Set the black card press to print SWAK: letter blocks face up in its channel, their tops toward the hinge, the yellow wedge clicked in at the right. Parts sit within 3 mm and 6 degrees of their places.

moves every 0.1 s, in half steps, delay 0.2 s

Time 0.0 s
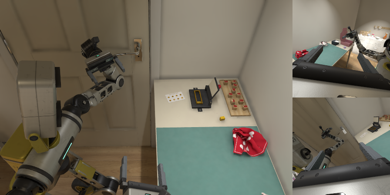C546 R494666341494507600590543502110e452718280 L462654427552507415415512449110e452718490

hold
R500494500 L500494500
R500482500e500482500 L500482500e500482500
R500466500e500466500 L500466500e501466498
R500454500e500454500 L500454500e500454500
R500446500e502448501 L500446500e494446507
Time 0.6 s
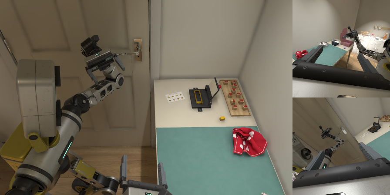C546 R494663341494507600590543502110e452717280 L462651427552507415415512449110e452716491

R500448500e502450501 L500448500e496448505
R500456500e500456500 L500456500e500456500
R500460500e500458500 L500458500e502460499
R500460500e500460500 L500460500e502460499
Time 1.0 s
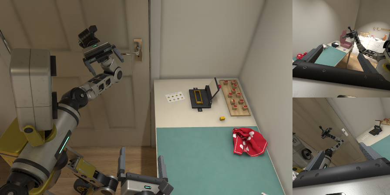C546 R494652341494507600590543502110e453706281 L462640427552507415415512449110e451705492

R500468500e498466499 L500468500e504468495
R500482500e496480499 L500484500e506484493
hold
L500500500
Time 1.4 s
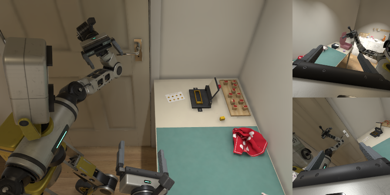C546 R494645341494507600590543502110e452698281 L462633427552507415415512449110e452697491

hold
hold
hold
B502500508
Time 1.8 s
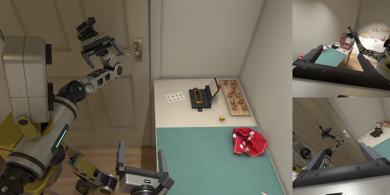C546 R494645341494507600590543502110e452697280 L462633427552507415415512449110e452697490

B506500521
R501500502 B509500531
B509500528
B505500515
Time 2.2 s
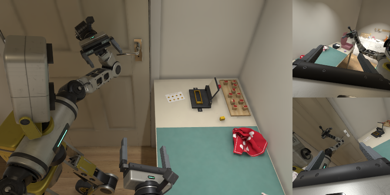C546 R497645344490507599590543506110e456697282 L461633429555507417417512445110e450697492

R499500498 B502500507
B503500510
B506500519
B509501528
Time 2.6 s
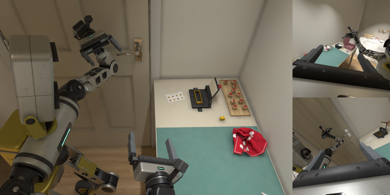C546 R500645348486507599590543510110e463697285 L461633431559507420419512442110e446697494

R501500502 B512501535
L499500502 B514501543
B516500550
B518501556
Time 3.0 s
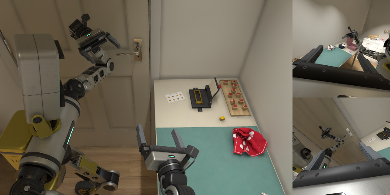C546 R505645356478507597589543517110e473697290 L460633436565507424424512436110e440697498

B521501562
B522501568
B523501572
R499500502 L498500499 B525502576
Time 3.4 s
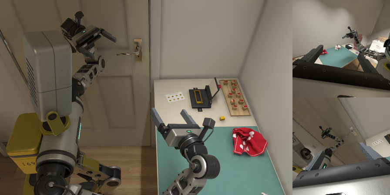C546 R515645374463507593585543531110e494697303 L457633445576507436436512424110e428697503

B526502579
B527502582
B527502584
B528502585
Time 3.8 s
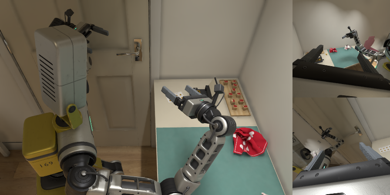C546 R524645404441507580574544551110e518697327 L449633458590507457457512411110e409697506

L499500502 B528502585
B528502584
B527502583
B526502581
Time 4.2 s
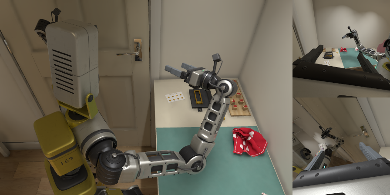C546 R524645435422507563559543568110e538697359 L439633468598507481481512403110e388697505

B525502579
B524502575
B523502570
B522501565
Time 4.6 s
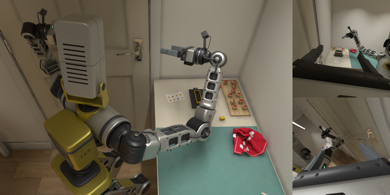C546 R519645460411507545543543579110e550697393 L428633475600507502501512401110e368697499

B520501560
B517501554
R501500498 B515501548
B513500541
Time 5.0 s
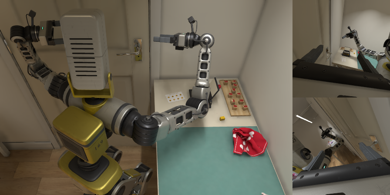C546 R508645484403507525525543586110e552697423 L416633479597507524523512403110e354697491

L502500501 B511500533
B508500525
B506500517
R502498499 L502500499 B503500509
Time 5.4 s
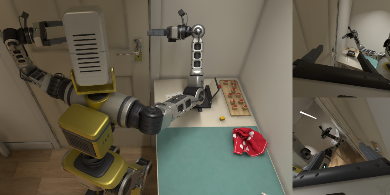C546 R500645496401507514515543589110e551697441 L410633480594507535534512407110e346697484

hold
hold
hold
hold
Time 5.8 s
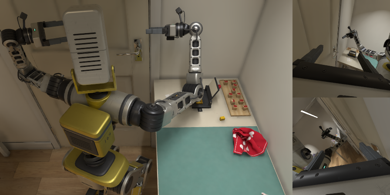C546 R499645498401507511513543589110e551697446 L408633480593507537536512407110e344697482

R505508497498504499460
R511518491497508497460
R525534487494516492460
R539548482491526487460
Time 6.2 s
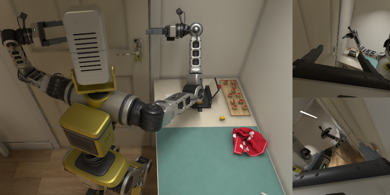C546 R499646497401507513515544588092e551697445 L408633480593507537536512407110e344697482

R556568479490536478468
R570582475488542469500
R581592472485544466500
R587596468481544465500
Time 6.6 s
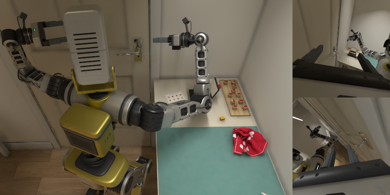C546 R509658493408521533539546580036e559703433 L408633480593507537536512407110e344697482

R589596462477538466500
R588594458474532469500e526496401
R586594451470528474500
R583592448467524479500
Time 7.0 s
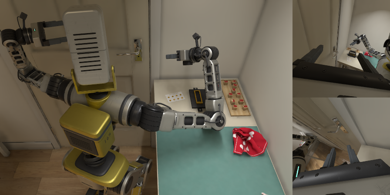C546 R527678486430548553571542556036e569704410 L408633480593507537536512407110e344697482

R575584445467520484500
R566574449469516486500
R553560455472512489500
R541546467477508493500
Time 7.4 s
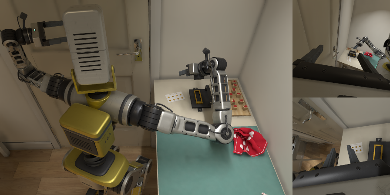C546 R544697475447568550585541533036e572701390 L408633480593507537536512407110e344697482

R528530477485506495500
R517518486490504497500
R509508492
R502504499
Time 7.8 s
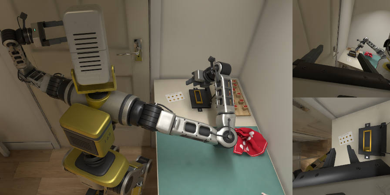C546 R552705469453577543588541522036e573697382 L408633480593507537536512407110e344697482

hold
hold
R500500500
hold
R502500501
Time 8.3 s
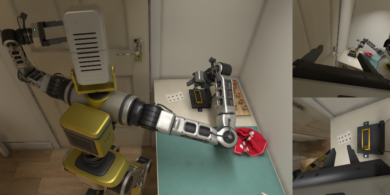C546 R553706468454578542589541521036e573697382 L408633480593507537536512407110e344697482

R508498507502504499500
R518498516506508500500
R535494529513514498500
R554492543518522495500
R574492560525532495500e496518507
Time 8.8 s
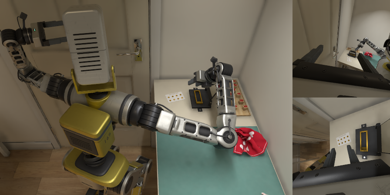C546 R556706471456577546590540519036e573697382 L408633480593507537536512407110e344697482

R594492570531538495500e494526513
R607502574534542491500
R617512571531544486500
R621530557522544482500
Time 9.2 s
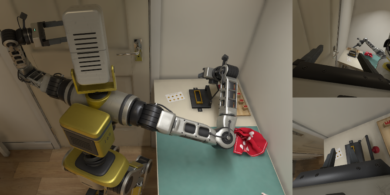C546 R572704484472567569594534505036e572700384 L408633480593507537536512407110e344697482

R622544545511544478500
R622558533495544475500
R618564523480542475500
R607564518472538481500
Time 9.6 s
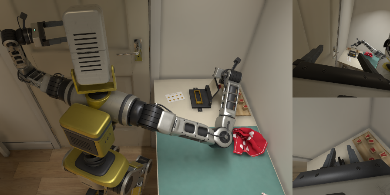C546 R598711495504559580595522478036e571705388 L408633480593507537536512407110e344697482

R593560518473534486500
R569554514478524491500
R547548510483516495500
R525536506490510497500
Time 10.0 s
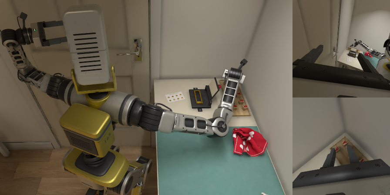C546 R619725500531570564588505453036e570706401 L408633480593507537536512407110e344697482

R510526503
R502514499
R500508500
R500502500
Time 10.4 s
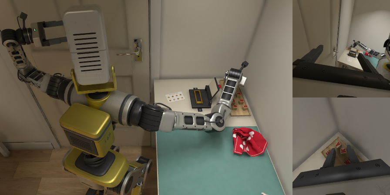C546 R624732501535573558585500448036e569706408 L408633480593507537536512407110e344697482

hold
hold
R504500499498500499500
R509500498
R506506500
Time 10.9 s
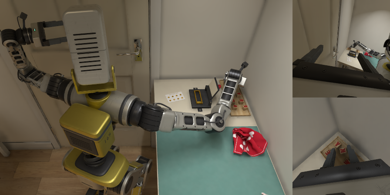C546 R624732501536573558585500448036e569706407 L408633480593507537536512407110e344697482

R502514501
R500520500
R500522500
R500518500
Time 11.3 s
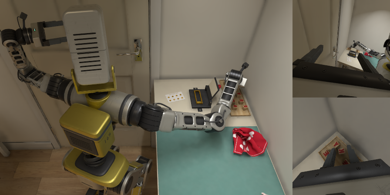C546 R625734501536574558585500448036e569706408 L408633480593507537536512407110e344697482

R500512500
hold
hold
R500500500500500500464
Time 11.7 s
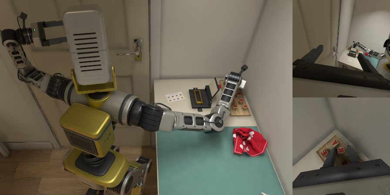C546 R625737501536574558585500448036e568708408 L408633480593507537536512407110e344697482

hold
hold
hold
hold
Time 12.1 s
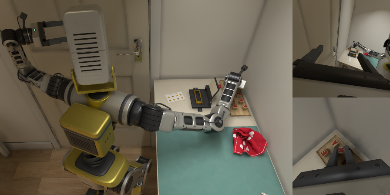C546 R625737501536574558585500448021e568708408 L408633480593507537536512407110e344697482

hold
R500490500
R500478500
R500460500
R496448501502498499500
R479436502507494496500
R459430504513488491500e506500473
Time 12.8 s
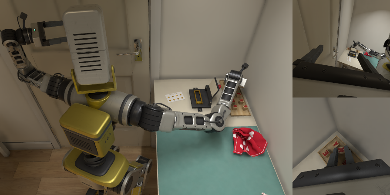C546 R625733501536574558585500448021e569706408 L408633480593507537536512407110e344697482

R438434506516482488500
R420442509516478488500
R407452510516474488500
R400464507512470489500
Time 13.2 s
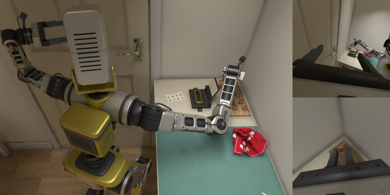C546 R617719501535566566589499455021e570705402 L408633480593507537536512407110e344697482

R393482501507470492500
R390496492499468496500
R393514480492470500500
R401528468484472504500
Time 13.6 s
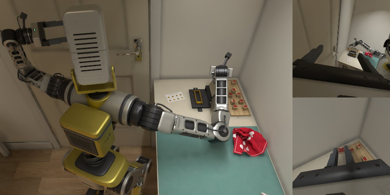C546 R599711502527558577595495470021e571706393 L408633480593507537536512407110e344697482

R415542456481474509500
R432550448478480510500
R451554454480486511500
R471552464485492508500
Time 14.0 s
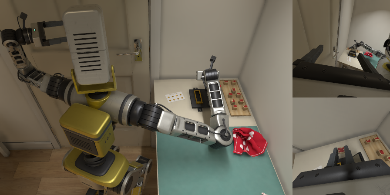C546 R575716496509565576600494493021e571704386 L408633480593507537536512407110e344697482

R487540479490496505500
R494526492
R499516498
R500508500
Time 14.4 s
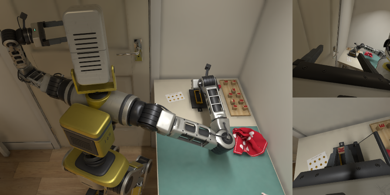C546 R568725488500573569600499500021e571702380 L408633480593507537536512407110e344697482

hold
hold
R502512499
R502524499
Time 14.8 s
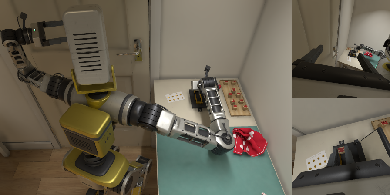C546 R568728488500573568600500501021e571702380 L408633480593507537536512407110e344697482

R502528501
R500524500
R500518500
R500514500
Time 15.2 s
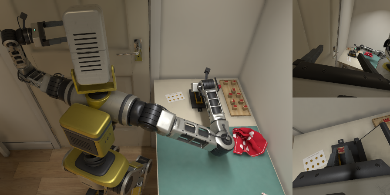C546 R568732488500573568600500501021e570703379 L408633480593507537536512407110e344697482

R501510504500500500500
R502504509
hold
hold
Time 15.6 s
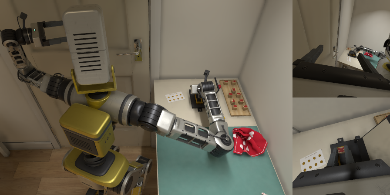C546 R568735488500573568600500501021e570704379 L408633480593507537536512407110e344697482

hold
R500500506502500499513
hold
hold
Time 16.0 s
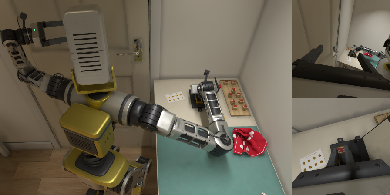C546 R568735488499574567600500501021e570705380 L408633480593507537536512407110e344697482

R499502502502500501500
R500494500
R501486498
R502468499
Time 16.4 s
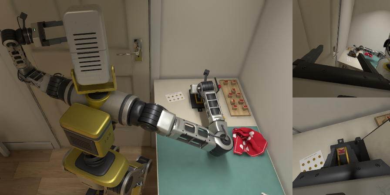C546 R568735489499573568600500501034e570705380 L408633480593507537536512407110e344697482

R505448497504500501500
R515426492510504501500
R526412483516506503500
R539416476518508503500
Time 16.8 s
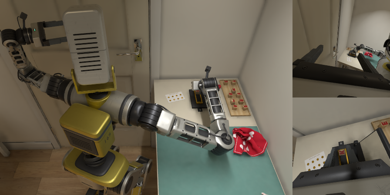C546 R568729489499572569600500501034e571703380 L408633480593507537536512407110e344697482

R545434476516508503500e500440450
R546446478516508501500e493476467
R556458475515510500500e486526477
R571470465511512499500
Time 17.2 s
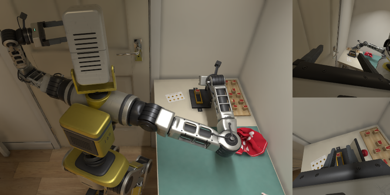C546 R577711484502563578600502495034e572690371 L408633480593507537536512407110e344697482

R584488456505514497500
R588510451499514498500
R586534449490512499500
R581552445483512501500
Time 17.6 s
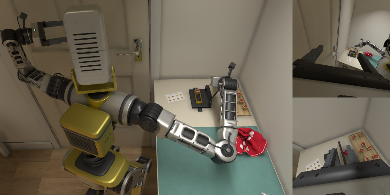C546 R592706476510558581599502486034e568698367 L408633480593507537536512407110e344697482

R570566448479512502500
R556574452479510502500
R541574462483506501500
R525566474487504502500
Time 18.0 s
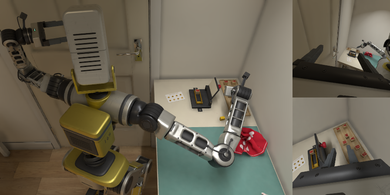C546 R608718465516567572598501478034e567701365 L408633480593507537536512407110e344697482

R513550485
R506532493496502499500
R501518498
R500508500
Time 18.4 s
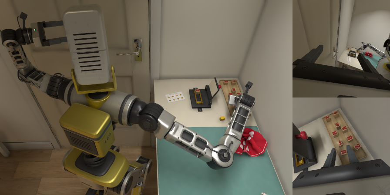C546 R613730460516573566597500476034e566703364 L408633480593507537536512407110e344697482

R500504500
hold
hold
R500500500
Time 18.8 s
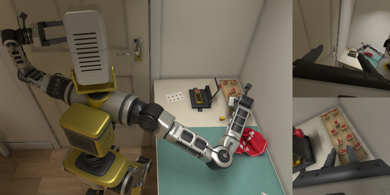C546 R613732460517573566597500475034e565704364 L408633480593507537536512407110e344697482

R502506499
R505514497499498502500
R505520497
R502522499
R500518500
R500512500
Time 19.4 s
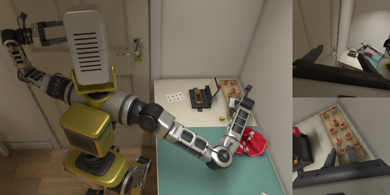C546 R614734459516573566597500476034e565704364 L408633480593507537536512407110e344697482

hold
hold
R500500500500500500466
hold
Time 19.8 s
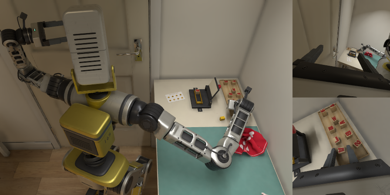C546 R614737459516573566597500476034e565705364 L408633480593507537536512407110e344697482

hold
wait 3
R500490500
R500478500
R498458499
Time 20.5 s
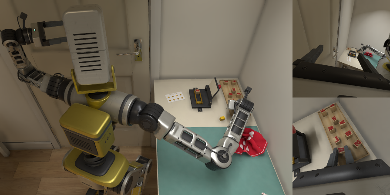C546 R614737459516573566597500476021e565705364 L408633480593507537536512407110e344697482

R495440503502500501500
R484422512507498498500
R469412520511496497500
R451412529517494499500
